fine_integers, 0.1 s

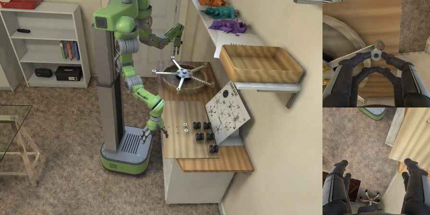R 326 -510 976, 0 0 -100, 86 52 0, 126, tips 18 -74 147, 18 74 147, -18 74 147, -18 -74 147. L 323 664 923, 0 -1 -100, -10 100 -1, 18, tips 19 17 146, 18 -17 146, -18 -5 141, -18 5 141. Base. Camera 444 -1398 1978, -8 75 -65, 98 16 7
32590,-51018,97553,-15427,-27356,5,12610,1842,-7384,14667,1842,7366,14673,-1842,7366,14673,-1842,-7366,14673,32343,66386,92272,1550,-31341,196,1780,1862,1654,14612,1842,-1726,14589,-1842,-548,14130,-1842,534,14135,0,0,0

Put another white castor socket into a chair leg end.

32606,-51045,97533,-15422,-27348,3,12610,1842,-7381,14668,1842,7362,14674,-1842,7362,14675,-1842,-7362,14674,31944,67347,91250,1801,-31384,116,225,1858,-209,13697,1842,1032,13298,-1842,782,13450,-1842,-798,13454,8,-4,3
